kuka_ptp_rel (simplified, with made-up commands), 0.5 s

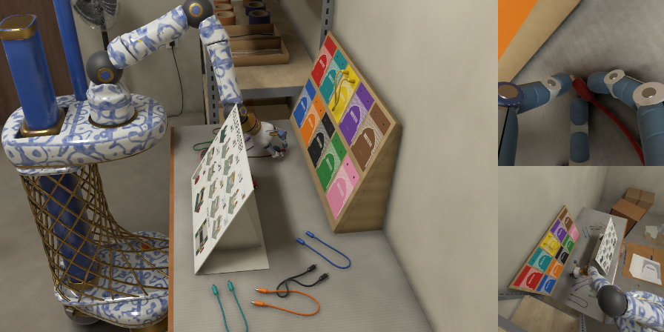R joints -9 58 -30 112 127 49 40, 612 -61 17, 64 23 -73, -69 -24 -68, 19, tips 0 -18 146, 15 7 146, -16 7 146. Torso joints 583. Base. Camera 328 -1496 963, 10 81 -57, 99 -12 -1

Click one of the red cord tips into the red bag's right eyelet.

PTP_REL {A1 -0.02, A2 -0.06, A3 0.01, A4 0.06, A5 0.01, A6 -0.02, A7 -0.04}
GRIP(25.2)
SET_thumb({thumb_x 0.0, thumb_y -1.0, thumb_z 0.0})
SET_index({index_x 1.8, index_y 0.9, index_z -0.2})
SET_middle({middle_x -1.1, middle_y 2.6, middle_z -0.4})
